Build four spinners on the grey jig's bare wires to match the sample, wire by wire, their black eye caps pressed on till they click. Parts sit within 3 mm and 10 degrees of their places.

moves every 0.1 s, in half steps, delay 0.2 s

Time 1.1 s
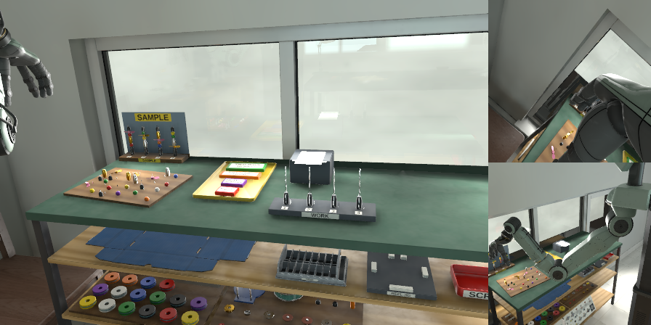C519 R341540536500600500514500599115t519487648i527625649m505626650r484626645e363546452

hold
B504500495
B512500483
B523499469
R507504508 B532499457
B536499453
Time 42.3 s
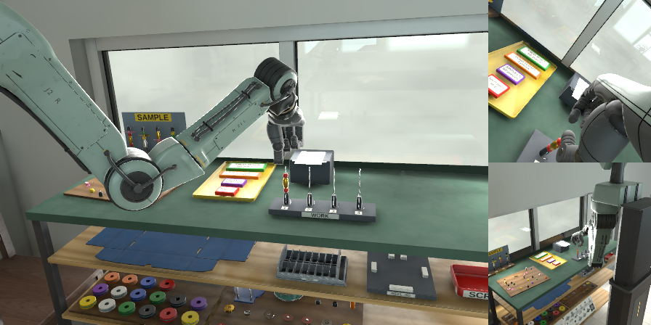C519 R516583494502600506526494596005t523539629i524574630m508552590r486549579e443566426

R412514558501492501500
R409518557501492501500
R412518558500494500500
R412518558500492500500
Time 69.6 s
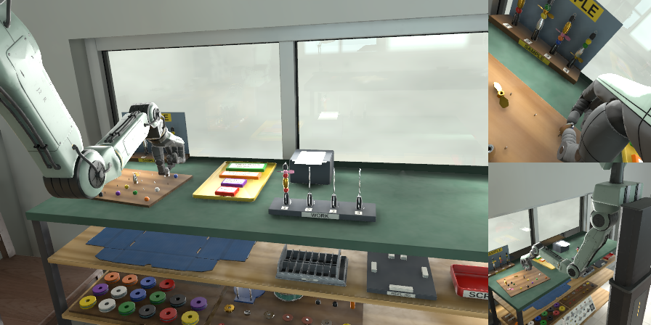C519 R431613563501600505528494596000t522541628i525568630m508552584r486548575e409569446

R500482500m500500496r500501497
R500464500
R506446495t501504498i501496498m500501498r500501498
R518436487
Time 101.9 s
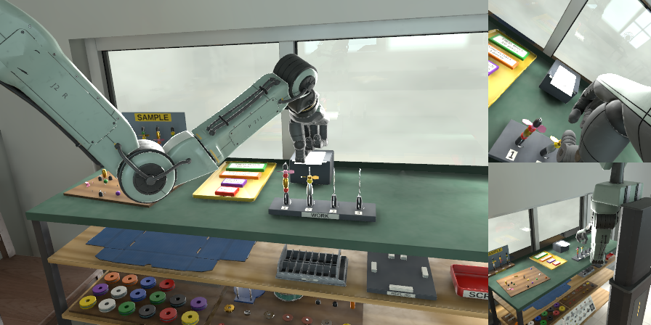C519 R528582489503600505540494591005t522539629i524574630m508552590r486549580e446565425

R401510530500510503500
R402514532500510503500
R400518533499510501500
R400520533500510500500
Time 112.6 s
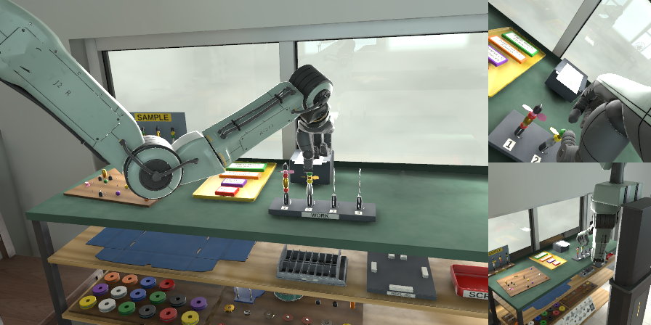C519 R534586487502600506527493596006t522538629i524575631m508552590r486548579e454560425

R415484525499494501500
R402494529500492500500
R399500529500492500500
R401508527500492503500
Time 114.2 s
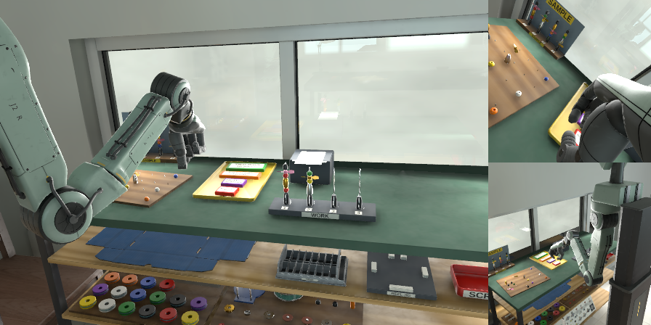C519 R451590510501600505508495600006t522538629i524575631m508552590r486548579e409577416

R402518526501494501500
R402516526501494501500
R402516526501492501500
R402516526501492501500
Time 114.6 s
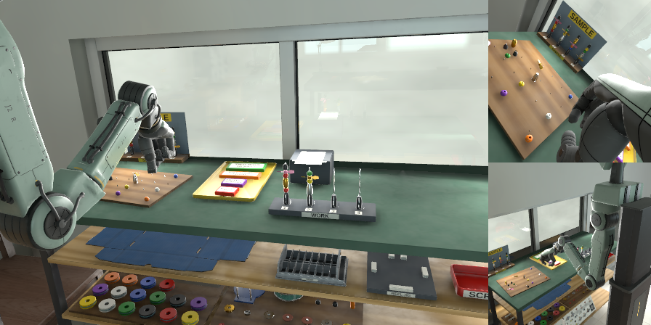C519 R428594516501600505503495600006t522538629i524575631m508552590r486548579e403577412

R402518529500492503500
R402518529500494503500
R404518527501494501500
R409520525501492501500
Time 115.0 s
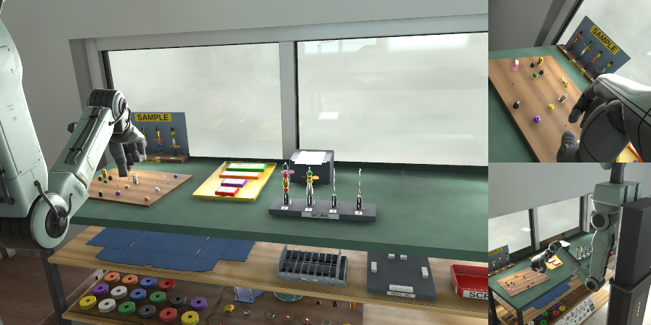C519 R406598522500600505497495600006t522538629i524575631m508552590r486548579e401577412

R418524522501494501500
R445530517
R474532507
R493520501
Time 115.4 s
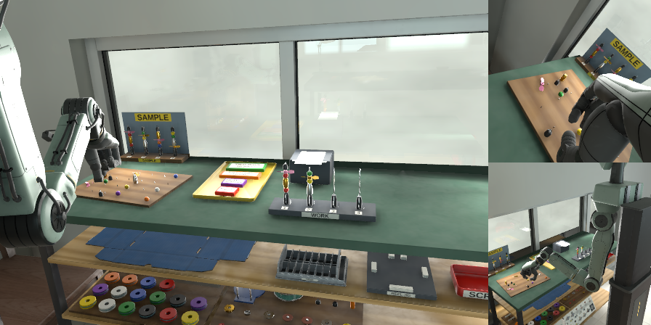C519 R389604527500600505493495600006t522538629i524575631m508552590r486548579e400577413

hold
hold
hold
R499520501500498500500
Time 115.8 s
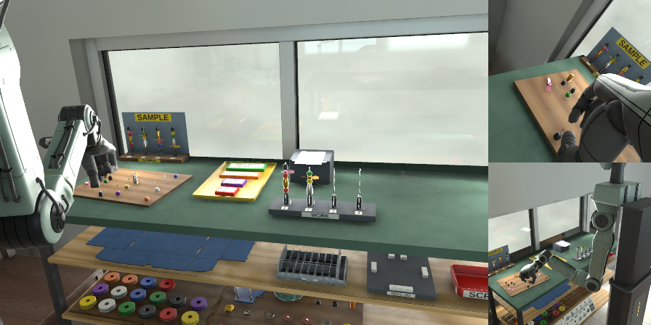C519 R388606527500600506493494600006t522538629i524575631m508552590r486548579e400577413

R497538503
R499538501
R500526500
R500516497
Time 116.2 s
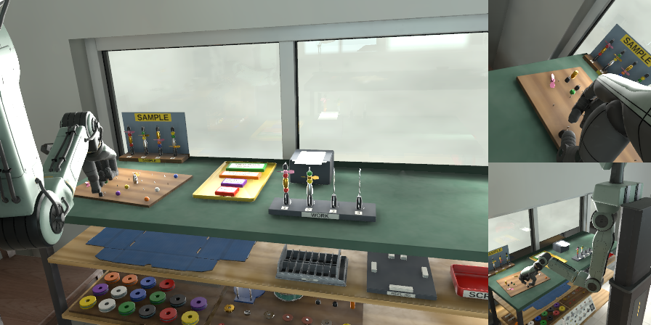C519 R387612528500600505492495600006t522538629i524575631m508552590r486548579e400577411

R499508499
R500504500
hold
hold
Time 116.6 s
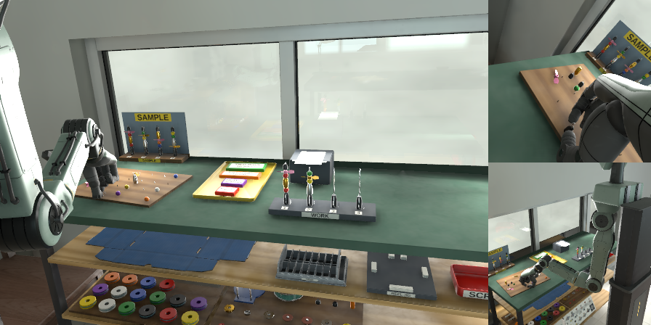C519 R387615527500600506492494600006t522538629i524575631m508552590r486548579e400578411

Rt500502500i500498500
Rt500505500i500495500
hold
Ri501495500
Rt500503500i501495500
Ri501495500
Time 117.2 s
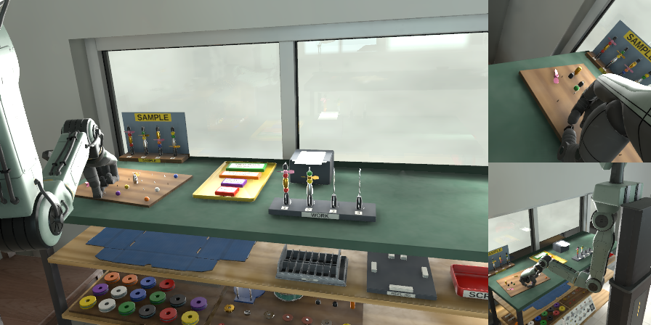C519 R387615527500600506492494600000t522543629i524570631m508552590r486548579e400578411

Rt500500499i500499499m500500499
Rt501501498i500498498m500500497r500500497
Rm500499496r500500496
R500500500t501504499i501496499m500500496
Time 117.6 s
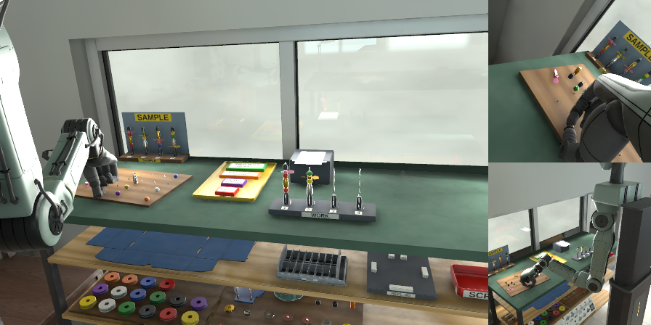C519 R387615527500600506492494600000t522543629i525568631m508552589r486548579e400578411

Rm500500496r500500497
Rm500500496r500500497
Rt500503499i500497499m500500496r500501497
R500498500
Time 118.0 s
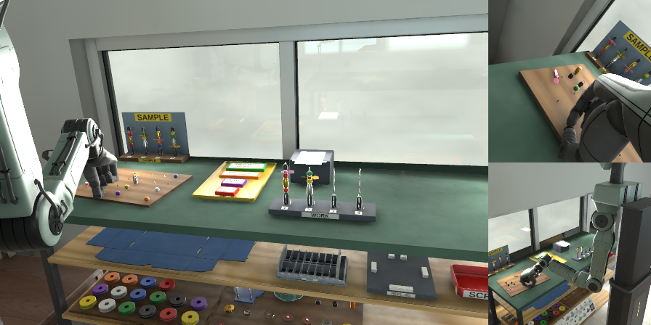C519 R387615527500600506492494600000t522543629i525567631m508552584r486548575e400578411

R500484500m500501500
R501464499
R509446498m500500501
R522438494499502501500
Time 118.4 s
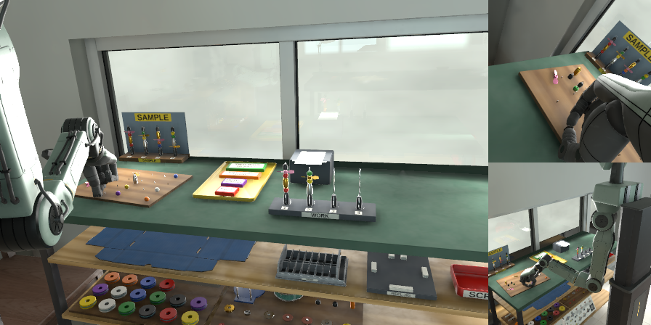C519 R387612527500600506492494600000t522543629i525567631m508553581r486549572e400577411

R550444487499504501500
R576456480500506500500
R591468475499506499500
R598476474499506499500
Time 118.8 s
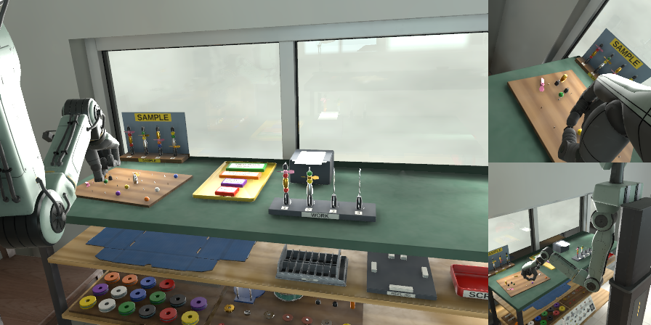C519 R396600525499600506495494600000t522543629i525567631m508553582r486549572e401577412

R601482474500508500500
R599484473499508499500t501504498i501497498m500500499
R599482473499506499500
R598482474499506499500r500501499
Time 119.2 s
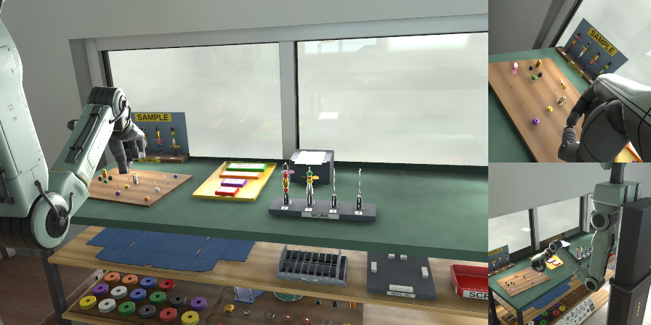C519 R417594519499600506500494600000t522543629i525567631m508553582r486549572e403577411

R598482474499508499500i500497498m500500499
R599482473499508499500
R599482473499508499500
R598482474499508499500
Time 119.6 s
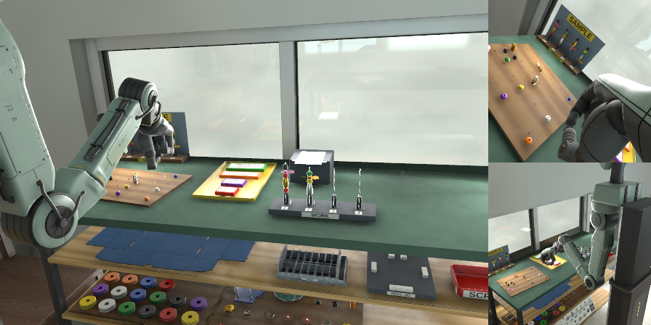C519 R439590513499600506505494600000t522543629i525567631m508553581r486550571e407577415

R598482474499506499500
R601480474499506499500
R599482473499508499500
R598482474499508499500
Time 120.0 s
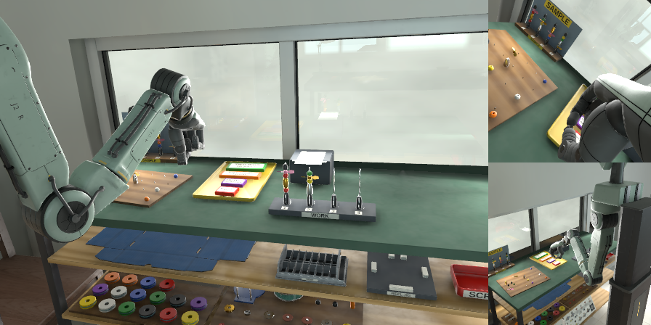C519 R461586507500600506510494599000t522543629i524567631m508553580r486550571e415575420

R598482474499508499500
R599482473499508499500
R596482473499506499500
R598482474499506499500
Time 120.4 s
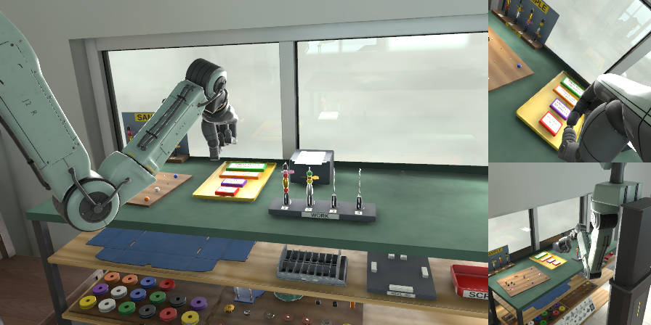C519 R484582501500600506516494599000t522543629i524567631m508553580r486550571e427572424

R599488473499508499500
R599494473500508500500
R599498473501508499500
R596502473500508497500
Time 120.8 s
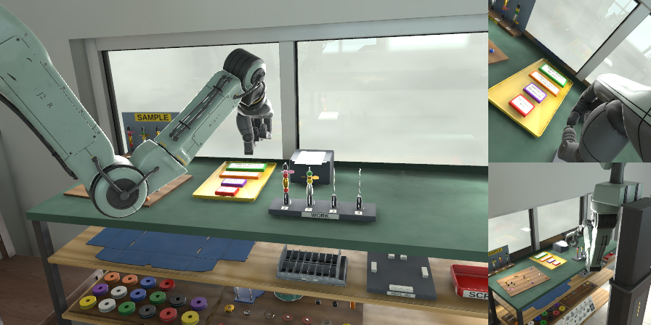C519 R506579495500600505521495598000t522543629i524567631m508553580r486550571e441567426

R593508475499506499500
R586510476499506499500
R565510482500504497500
R542510490
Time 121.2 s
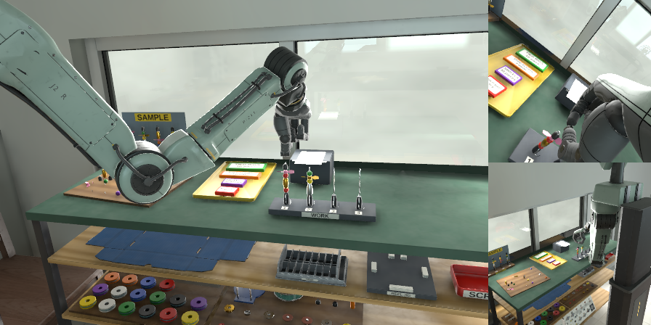C519 R528580489500600505526495596000t522543629i524567631m508553580r486550571e454560426

R520506495
hold
Rt500503499
Ri500498499m500500501
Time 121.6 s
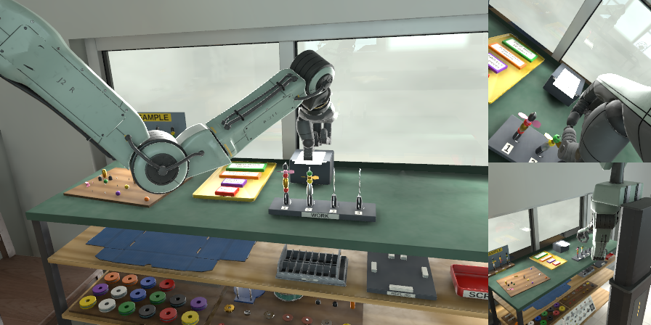C519 R536582487501600505527495596000t522543629i524567631m508553580r486550571e457558425

R500502500r500499501
R500512500
R497522500m500500501
R497520500
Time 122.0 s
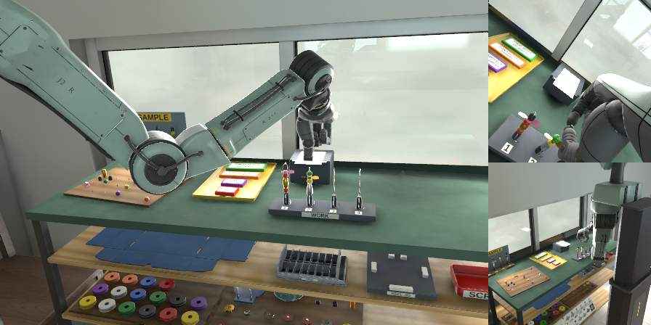C519 R536582487501600505527495596000t522543629i524568631m508553581r486550572e457558425

R500514500
R500510500
R500508500
R500506500
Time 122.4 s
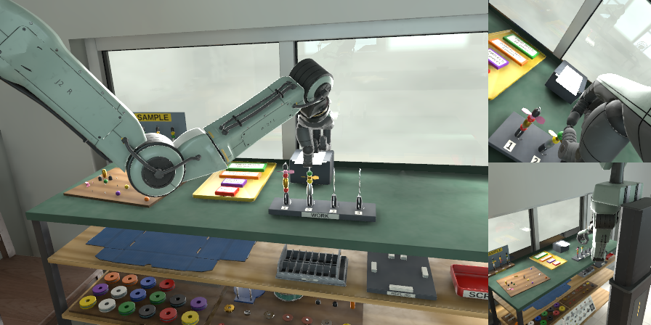C519 R535586487501600505527495596000t522543629i524568631m508552582r486549572e455559425

R500506500
hold
hold
hold
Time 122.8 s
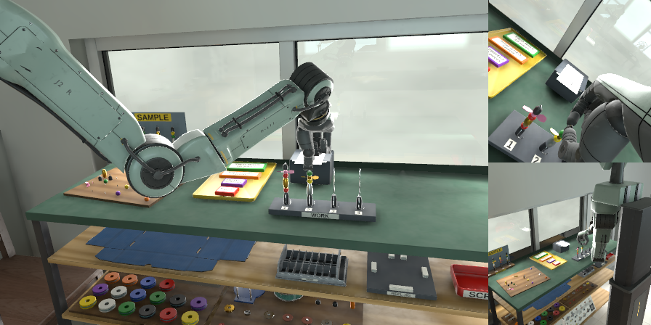C519 R536588487501600505527495596000t522543629i524568631m508552582r486549572e455560425

Rt501504498i501496498
R500502500t501505497i501495497m500501497r500501498
R500506500m500500497r500501497
R500508500i501495498m500500496r500501497
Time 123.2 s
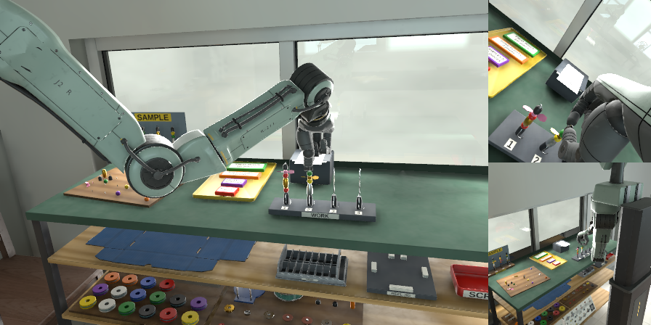C519 R536588487501600505527495596000t522543629i525568631m508552582r486549572e455560425

R499510501t501507497i501494497m500501497r500501497
R499514501t501508497i501493497
Rt501509496i501492496
Rt502510496i502491496m500500499
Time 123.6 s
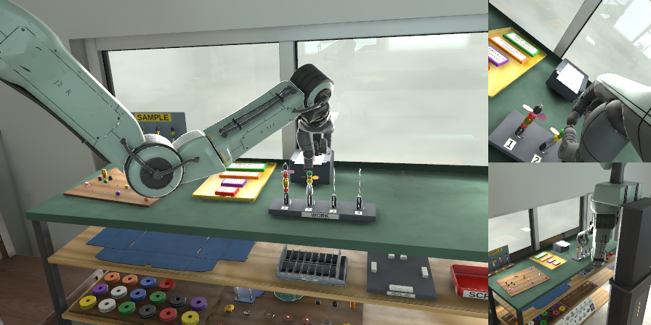C519 R536588487501600505527494596000t522543628i525568631m508554577r486551568e455560425

R499506501t502511495i502490495
R499500501
R499498501
R499496501
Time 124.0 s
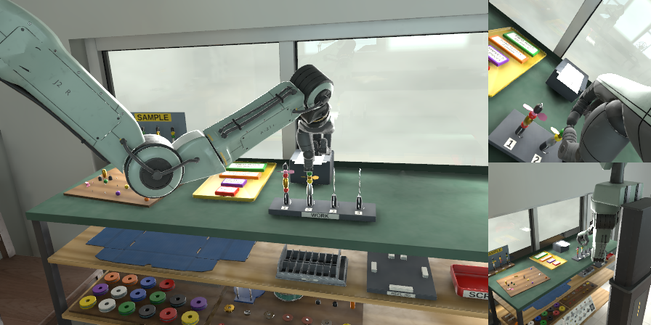C519 R536588486501600505527495596000t522543628i525568631m508554576r486551568e455560425

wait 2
Rt501506497i501495497
Rt500500499i500499500
Rt500499500i500501500
Rt500499500
Rt500499500i500502500
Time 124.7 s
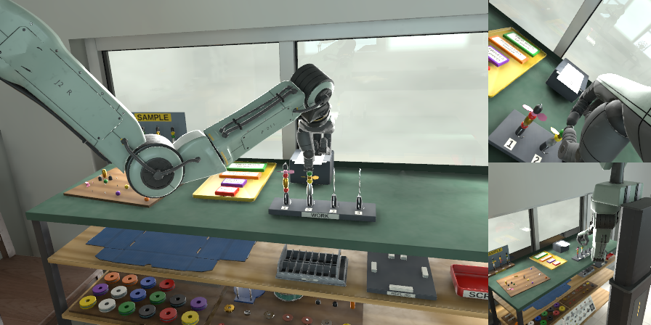C519 R536588487501600505527495596000t522542629i525568631m508554576r486551568e455560425

Rt500498500i500502500
Rt500495500i499506500m500500501r500499501
Rt500497500m500499506r500498506
Rm500500507r500497508
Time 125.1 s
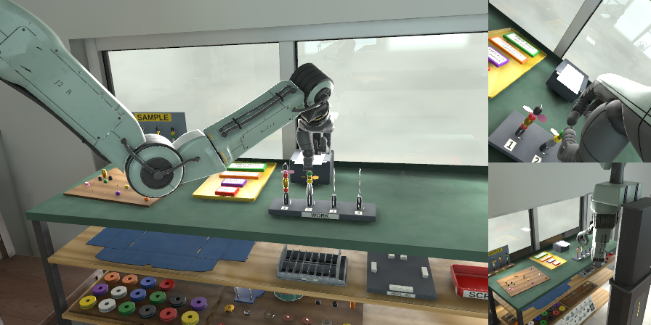C519 R536588487501600505527495596003t522540629i524571631m508554576r486551568e455560425

Rm500500507r500498508
R499490499m500500507r500500506
R499472499m500499506
R491460505i500500499r500500502
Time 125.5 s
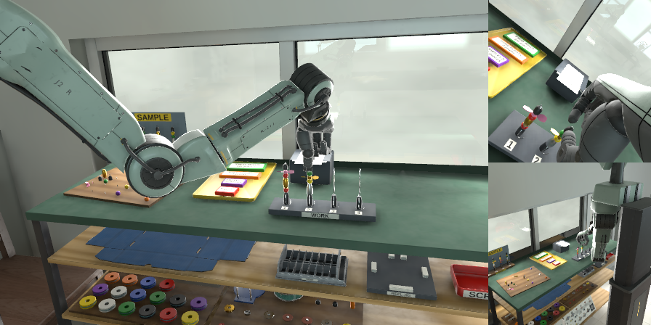C519 R535587487501600505527495596006t522538629i524574631m508553585r486548577e455559425

R475458520r500500501
R451466536m500500501
R431482551
R419494559
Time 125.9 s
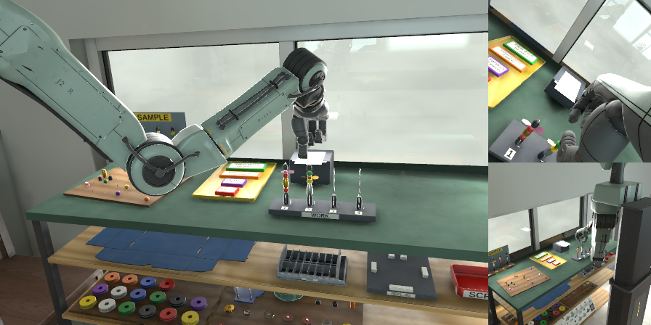C519 R528578492501600505527495596006t522538629i524574630m508552589r486549579e454560427

R415498561
R415502561
R416506559
R417510561
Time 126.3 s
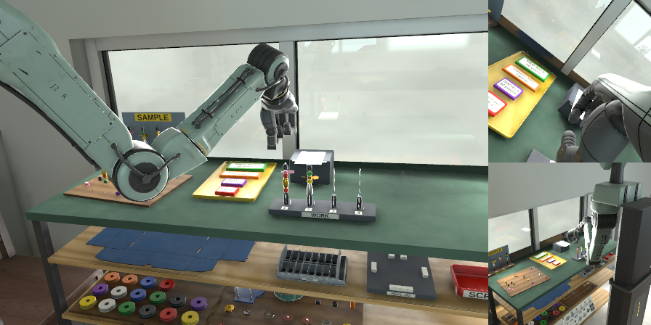C519 R511578504502600505527495596006t522538629i524574630m508552589r486549579e443565431

R417516561
R418522558
R418526558
R418528558
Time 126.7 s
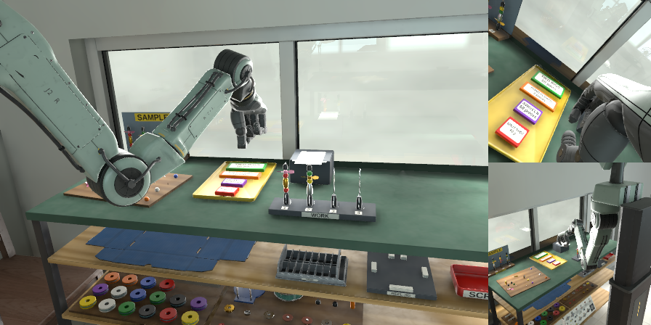C519 R492582518501600505527495596006t522538629i524574630m508552589r486549579e433568434

R420528558
R420530558
R420530558501502499500
R418530558
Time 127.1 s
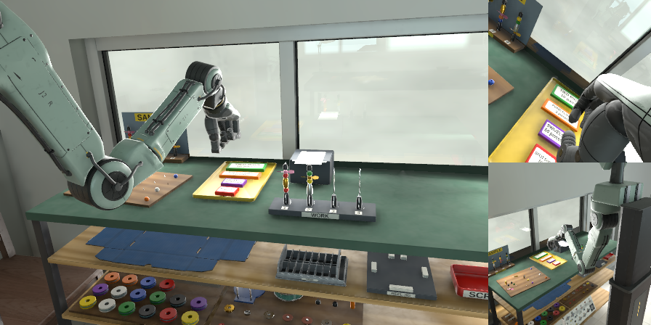C519 R472589532502600505527495596006t522538629i524574630m508552589r486549579e424570436

R418530558
R419530557
R419530557
R423530555
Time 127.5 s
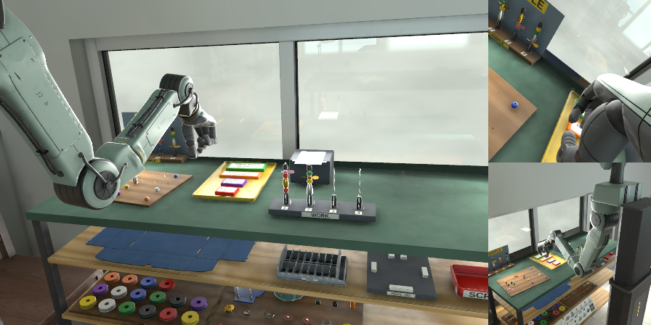C519 R454596545502600505528495596006t522538629i524574630m508552589r486549579e417571438

R428534551
R444536539
R469536522
R488526511
